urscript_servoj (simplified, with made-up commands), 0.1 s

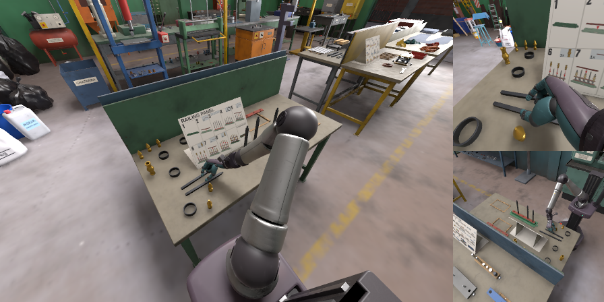R joints 55 51 29 107 -119 -36 97, 503 -56 59, -8 66 -75, 99 11 0, 12, tips 15 28 124, 15 66 125, 6 44 75, -10 40 66, -21 39 60. Torso joints 624. Base. Head -31 45. Camera 12 110 753, 61 -36 -71, -52 -86 0
servoj([0.9651, 0.8982, 0.5045, 1.8724, -2.0834, -0.6294, 1.6923])
rq_move(223)
set_thumb([0.015, 0.028, 0.124])
set_index([0.015, 0.066, 0.125])
set_middle([0.006, 0.044, 0.075])
set_ring([-0.010, 0.040, 0.066])
set_little([-0.021, 0.039, 0.060])
set_torso([0.624])
set_base([0.000, 0.000, 0.0000])
set_head([-0.5423, 0.7844])

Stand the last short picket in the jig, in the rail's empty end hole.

servoj([0.9650, 0.9187, 0.5039, 1.8678, -2.0786, -0.6207, 1.6746])
rq_move(222)
set_thumb([0.015, 0.027, 0.125])
set_index([0.015, 0.067, 0.126])
set_middle([0.006, 0.044, 0.074])
set_ring([-0.010, 0.041, 0.066])
set_base([0.000, 0.000, 0.0001])
set_head([-0.5409, 0.7847])
